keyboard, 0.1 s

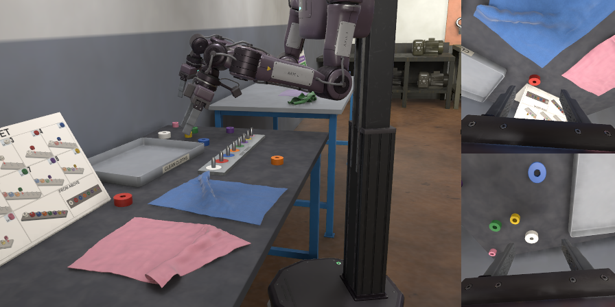R -189 268 1851, -30 94 16, -47 0 -88, 77. L -130 268 1208, -46 89 -8, 16 0 -99, 73. Base. Camera 1280, -1 28 96, 100 3 0

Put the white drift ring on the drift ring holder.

R> f9 L> f9
